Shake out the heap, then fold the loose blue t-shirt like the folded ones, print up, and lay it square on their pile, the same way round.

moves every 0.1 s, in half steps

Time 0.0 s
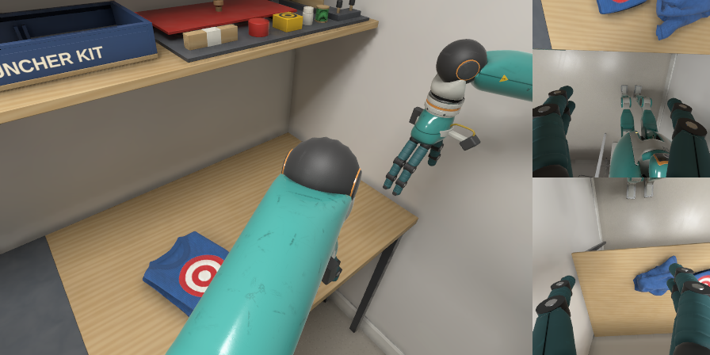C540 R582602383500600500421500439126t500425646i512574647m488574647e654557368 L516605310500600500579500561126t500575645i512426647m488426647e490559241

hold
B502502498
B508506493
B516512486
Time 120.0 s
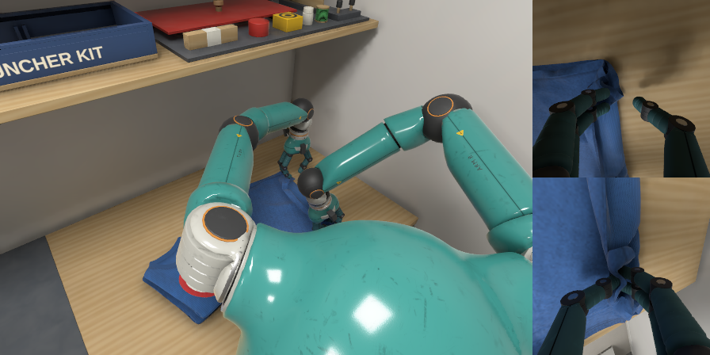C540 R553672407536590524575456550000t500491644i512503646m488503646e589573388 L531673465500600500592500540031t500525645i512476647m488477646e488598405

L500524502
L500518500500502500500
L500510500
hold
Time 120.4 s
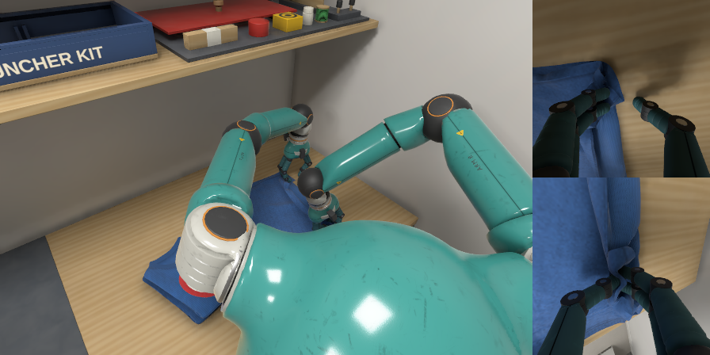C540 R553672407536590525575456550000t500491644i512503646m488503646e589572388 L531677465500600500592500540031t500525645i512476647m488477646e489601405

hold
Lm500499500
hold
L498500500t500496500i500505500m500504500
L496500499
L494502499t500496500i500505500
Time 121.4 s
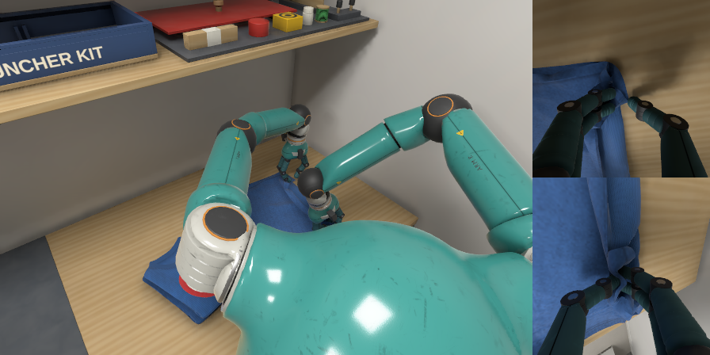C540 R553672407536590524575456550000t500491644i512503646m488503646e589573388 L529677464500600500592500540015t500517645i512485646m488484646e486600405

L494500497t500496500i500505500m500503501
L494498497t500496500i500505500m500504500
L492498497t500496500i500505500m500504500
L492498497t500496500i500505500m500504500
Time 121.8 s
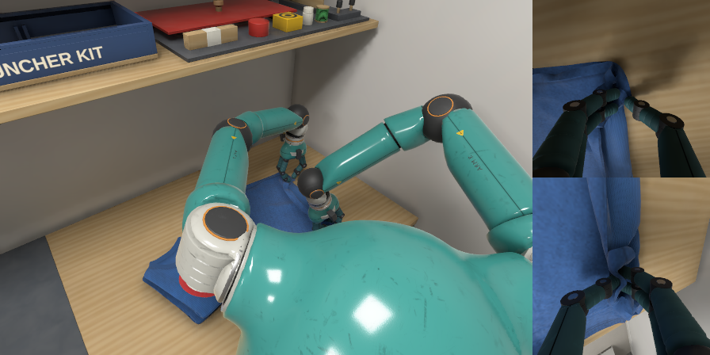C540 R553672407536590524575456550000t500491644i512503646m488503646e589573388 L527676464500600500592500540005t500512645i512491647m488489646e484600405

L492498499t500496500i500505500m500504500
Lt500496500i500505500m500504500
Lt500496500i500505500m500504500
L500498498t500496500i500505500m500504500
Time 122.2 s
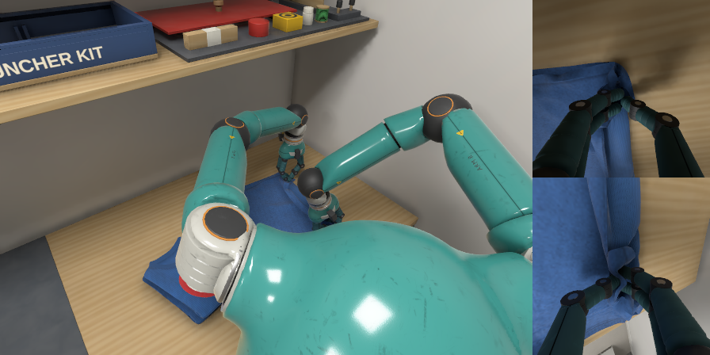C540 R553672407536590525575456550000t500491644i512503646m488503646e589572388 L527676463500600500592500540000t500508645i512496647m488494646e483599405

Lt500496500i500504500m500504500
Lt500495500m500504500
Lt500495500m500504500
Lt500494497i500506497m500504498
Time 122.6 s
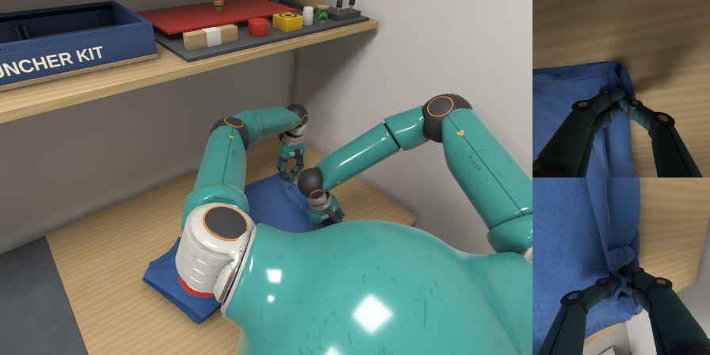C540 R553672407536590525575456550000t500491644i512503646m488503646e589572388 L527676463500600500592500540000t500505646i512497648m488496647e482599405

L500496500t500498498i500503498m500501499
L500488500t500508499i500493499m500491500
L504484503t500517500i500484499m500482500
L508488503t500518500i500484499m500481500
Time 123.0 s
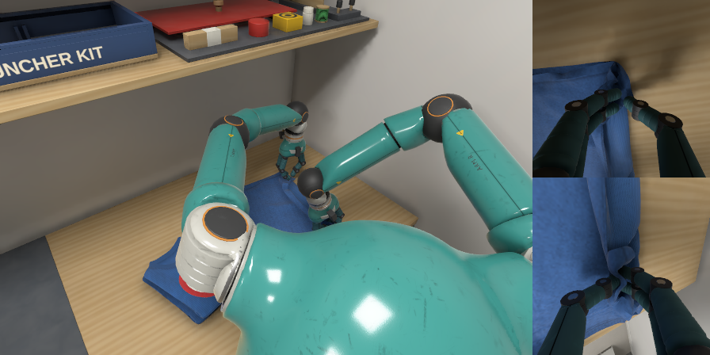C540 R553672407536590525575456550000t500491644i512503646m488503646e589572388 L527673464500600500592500540011t500516646i512489646m488486646e482598405

L510494504i500484500
L511498506
L512500504
L512500504
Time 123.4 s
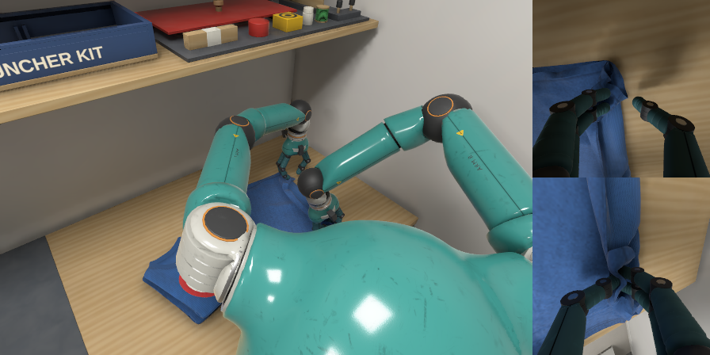C540 R553672407536590524575456550000t500491644i512503646m488503646e589573388 L529673464500600500592500540031t500524645i512477646m488477646e485598405

L509500506
L510504504
L506508503
L502510502
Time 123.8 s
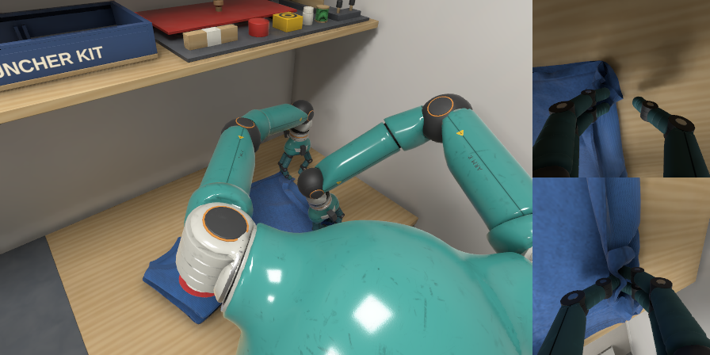C540 R553672407536590524575456550000t500491644i512503646m488503646e589572388 L531674465500600500592500540031t500525645i512476646m488476646e489599405

L500512500
L500516500
L500516500
L500514500
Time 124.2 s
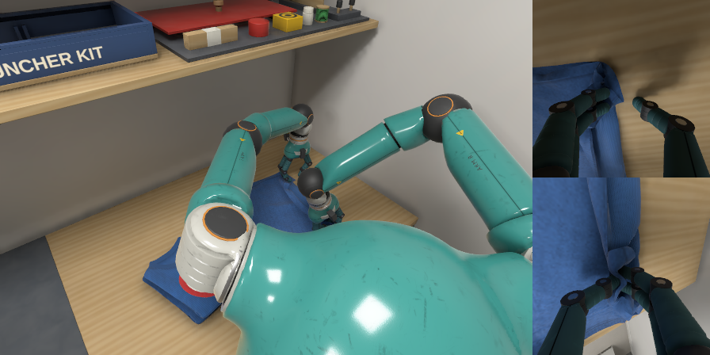C540 R553672407536590524575456550000t500491644i512503646m488503646e589573388 L531677465500600500592500540031t500525645i512477646m488477646e490601405

L500510500
hold
Lm500499501
hold
Lt500499500
L500506500t500495500i500504501m500504501
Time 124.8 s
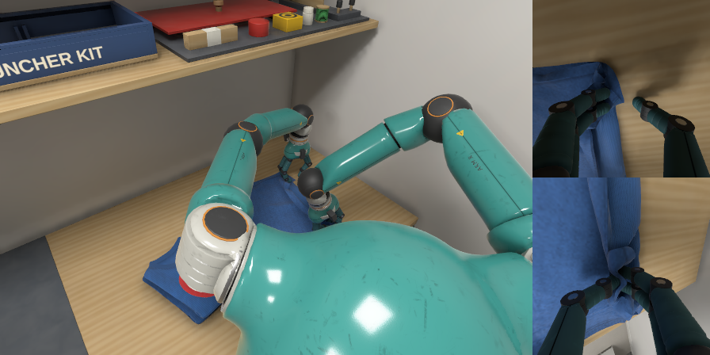C540 R553672407536590524575456550000t500491644i512503646m488503646e589573388 L531677465500600500592500540030t500524645i512477646m488477646e490601405

L498506500
L496506499t500495500m500504500
L496508497t500495500i500505500m500505500
L494508497t500495500i500505500m500505500
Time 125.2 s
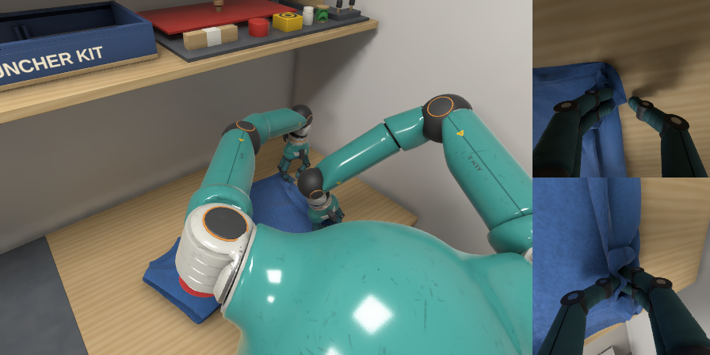C540 R553672407536590525575456550000t500491644i512503646m488503646e589573388 L530677465500600500592500540018t500518645i512482646m488482646e489601405

Lt500495500i500505500
L496506497t500495500i500504500m500504500
L496506497t500495500i500504500m500503500
L496506497t500495500i500504500m500503501
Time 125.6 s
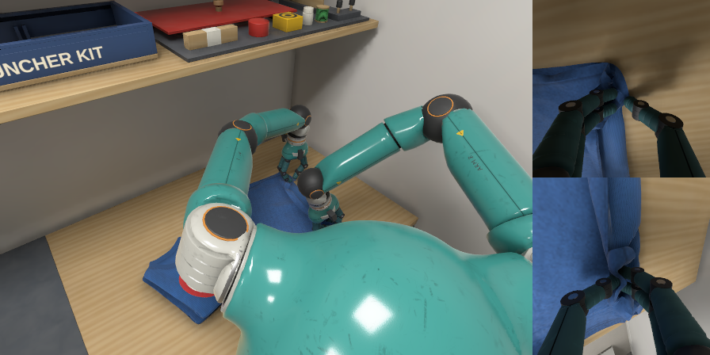C540 R553672407536590524575456550000t500491644i512503646m488503646e589573388 L529677464500600500592500540007t500512645i512487646m488487646e487601405

L496506497t500495500i500504501m500503501
L494504497t500495500m500503501
Lt500495500i500504501m500504501
L496504499t500495500i500505500m500504501
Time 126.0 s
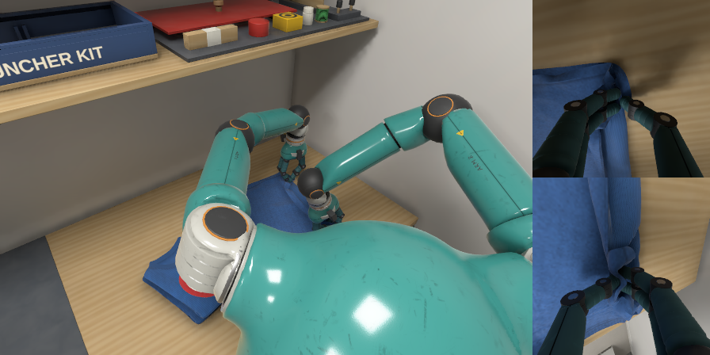C540 R553672407536590525575456550000t500491644i512503646m488503646e589573388 L528677464500600500592500540000t500506646i512492647m488491646e485600405

L498502500t500495500i500505500m500504500
Lt500496500i500505500m500505500
Li500505500m500505500
Li500506500m500505500
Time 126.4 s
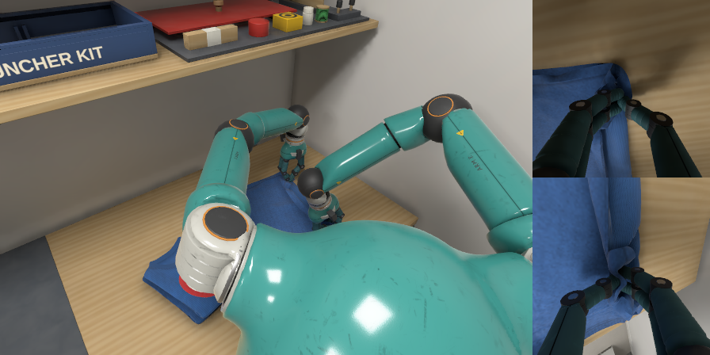C540 R553672407536590525575456550000t500491644i512503646m488503646e589572388 L528677464500600500592500540000t500504646i512496647m488495647e485600405

Lt500497499i500502499m500501499
Lt500484492i500512494m500510495
L500502498t500474483i500520488m500519489
L498498498t500469478i500525485m500524486
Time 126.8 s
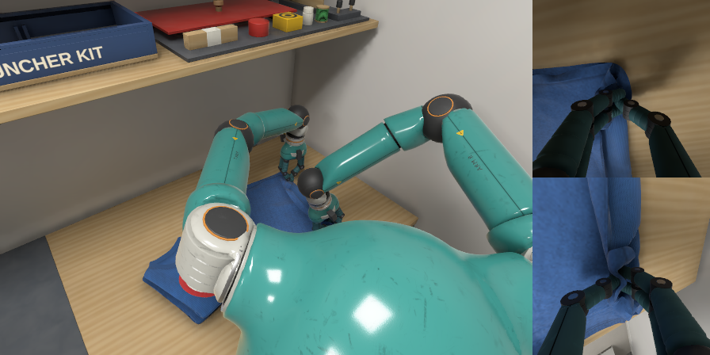C540 R553672407536590524575456550000t500491644i512503646m488503646e589573388 L528677464500600500592500540000t500499644i512498646m488499645e485600405

L498494500t500472479
L496488501
L496484501t500478483i500518489m500517490
L494482499t500482486
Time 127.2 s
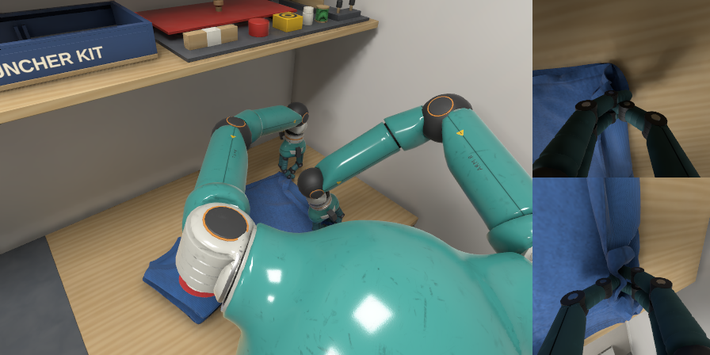C540 R553672407536590525575456550000t500491644i512503646m488503646e589572388 L527674464500600500592500540000t500491640i512506642m488505642e483599405

L496484499t500482486
L496486499t500483487
L496490499
L498496500t500515506i500490504m500491504
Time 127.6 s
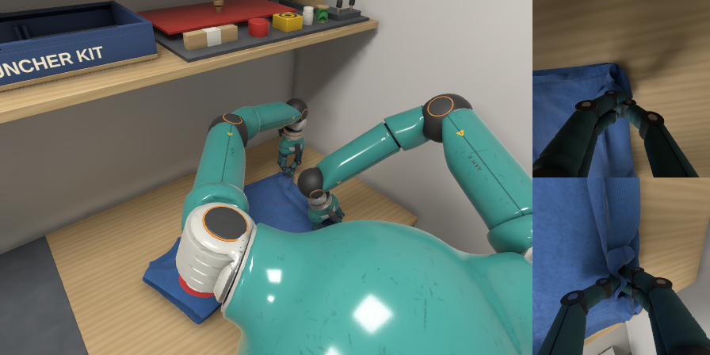C540 R553672407536590525575456550000t500491644i512503646m488503646e589572388 L526671464500600500592500540000t500490639i512506643m488505642e482597405

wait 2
Li500492503
Lt500512505m500492503
Lt500513505i500491503
hold
Rt500524486i500480488m500481489 L500496500t500517507i500488504m500489504
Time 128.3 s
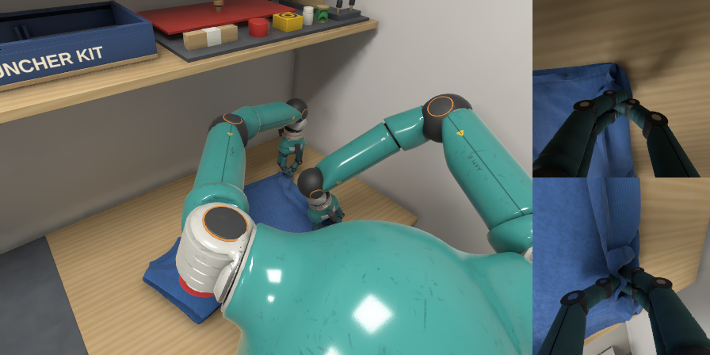C540 R553672407536590525575456550000t500491644i512503646m488503646e589572388 L526671464500600500592500540000t500494640i512504643m488503643e482597405

R496498497t500507495i500498496m500498496 L498488498t500523506i500479505m500479505
R495498495t500487501i500518500m500518500 L496482497t500531505i500468504m500471504
R495498495t500479502i500523500m500524501 L496482497t500536506i500470504m500466504
R495498495t500476503i500527501m500527502 L496482497t500531507
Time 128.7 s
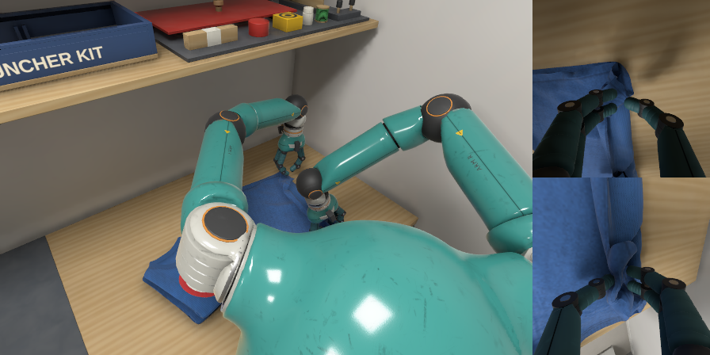C540 R552672406536590525575456550025t500477645i512519646m488520646e588572388 L526668463500600500592500540022t500520644i512481646m488480647e480595405

R495498495t500486501i500515500m500515500 L496482497t500519502i500482502
R495498495t500496500i500506500m500505500 L496482497t500506499
R494498497 L496482497t500504499i500495500m500498500
R493494495 L493482493500498500500
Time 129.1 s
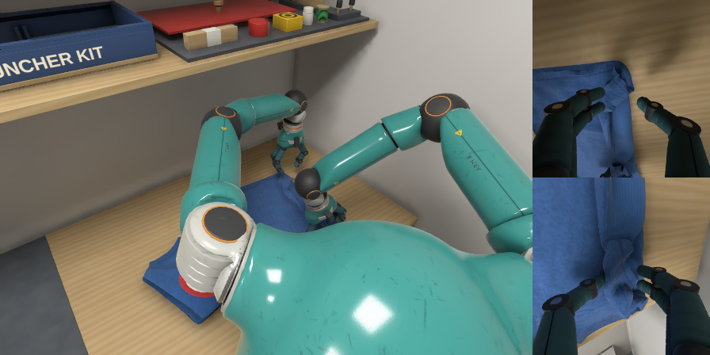C540 R551671405536590524575456550043t500469645i512530646m488529647e587572388 L525664463500600500592500540044t500531645i512470647m488469647e478592405

R489486492498500502500 L484486485
R484476487495500505500 L475486476500496500500t500500501i500501500m500501500
R477466482495500507500 L469482469500492500500
R473460481492500511500 L469480465500492500500t500499500
